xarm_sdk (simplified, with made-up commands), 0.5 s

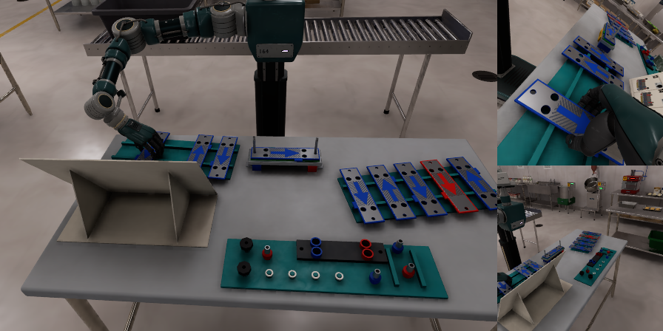R 419 -411 27, -11 0 -99, 8 100 -1, 50, tips 17 16 124, 20 81 125, 4 81 125, -13 80 122, -28 79 109. Base. Camera 1315 31 751, -75 -8 -66, -8 100 -4
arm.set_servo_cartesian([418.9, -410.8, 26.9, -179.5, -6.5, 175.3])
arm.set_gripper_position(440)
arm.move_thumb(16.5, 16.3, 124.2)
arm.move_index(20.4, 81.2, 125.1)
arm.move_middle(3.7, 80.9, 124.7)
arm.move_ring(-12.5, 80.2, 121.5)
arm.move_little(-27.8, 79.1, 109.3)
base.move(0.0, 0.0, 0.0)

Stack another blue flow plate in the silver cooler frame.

arm.set_servo_cartesian([419.8, -399.4, 43.8, -179.5, -6.6, 173.3])
arm.set_gripper_position(314)
arm.move_thumb(15.4, 33.6, 121.4)
arm.move_index(20.7, 69.9, 124.1)
arm.move_middle(4.1, 74.5, 124.1)
arm.move_ring(-11.9, 76.9, 121.2)
arm.move_little(-27.8, 76.9, 109.3)
